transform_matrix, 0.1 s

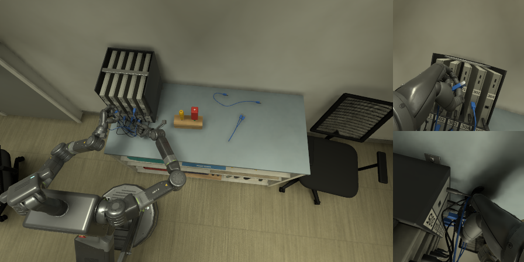R 597 -137 60, 46 89 7, -7 11 -99, 0, tips 16 38 105, 19 53 107, 7 45 63, -10 43 56, -22 42 51. L 585 -96 271, 71 -59 -39, -70 -50 -51, 2, tips 17 -34 107, 19 -56 107, 6 -46 62, -10 -43 55, -22 -42 51. Base. Camera 97 -587 1354, 35 3 -93, 11 -99 1
right matrix: 0.887 -0.069 0.457 0.597 -0.448 0.113 0.887 -0.137 -0.113 -0.991 0.069 0.060; gripper: 0.000; thumb: 0.016 0.038 0.105; index: 0.019 0.053 0.107; middle: 0.007 0.045 0.063; ring: -0.010 0.043 0.056; little: -0.022 0.042 0.051
left matrix: -0.108 -0.698 0.708 0.585 -0.630 -0.503 -0.592 -0.096 0.769 -0.510 -0.385 0.271; gripper: 0.002; thumb: 0.017 -0.034 0.107; index: 0.019 -0.056 0.107; middle: 0.006 -0.046 0.062; ring: -0.010 -0.043 0.055; little: -0.022 -0.042 0.051
base: 0.000 0.000 0.000

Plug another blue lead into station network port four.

right matrix: 0.888 -0.056 0.457 0.603 -0.449 0.113 0.886 -0.146 -0.101 -0.992 0.076 0.064; thumb: 0.019 0.048 0.100; index: 0.022 0.043 0.101; middle: 0.007 0.044 0.063; ring: -0.010 0.044 0.056; little: -0.021 0.042 0.051
left matrix: -0.108 -0.698 0.708 0.585 -0.630 -0.503 -0.592 -0.096 0.769 -0.510 -0.386 0.271; gripper: 0.000; thumb: 0.017 -0.039 0.105; index: 0.020 -0.049 0.103; ring: -0.010 -0.043 0.056; little: -0.021 -0.041 0.051
